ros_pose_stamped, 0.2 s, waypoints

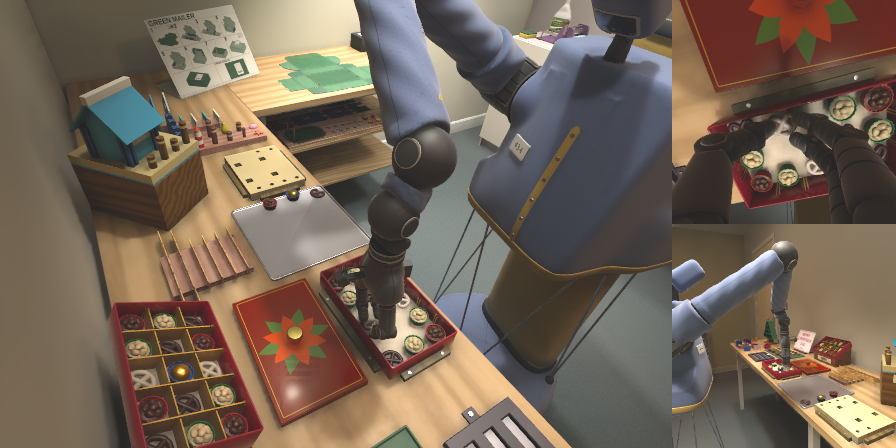R 616 201 47, 0 0 -100, -10 -100 0, 18, tips 0 -22 177, 15 19 179, -15 18 178. Base. Camera 855 599 674, -26 -71 -65, -95 31 5
pose: {position: {x: 0.6158, y: 0.2007, z: 0.0467}, orientation: {x: 0.999, y: -0.048, z: -0.002, w: 0.000}}
gripper: {position: 0.0180}
thumb: {thumb_x: 0.0000, thumb_y: -0.0219, thumb_z: 0.1767}
index: {index_x: 0.0152, index_y: 0.0191, index_z: 0.1787}
middle: {middle_x: -0.0152, middle_y: 0.0182, middle_z: 0.1776}
base: {forward: 0.0000, left: 0.0000, turn_left: 0.000}

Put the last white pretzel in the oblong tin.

pose: {position: {x: 0.6151, y: 0.2005, z: 0.0348}, orientation: {x: 0.999, y: -0.048, z: -0.001, w: -0.001}}
gripper: {position: 0.0032}
thumb: {thumb_x: 0.0000, thumb_y: -0.0169, thumb_z: 0.1749}
index: {index_x: 0.0152, index_y: 0.0140, index_z: 0.1768}
middle: {middle_x: -0.0152, middle_y: 0.0168, middle_z: 0.1775}
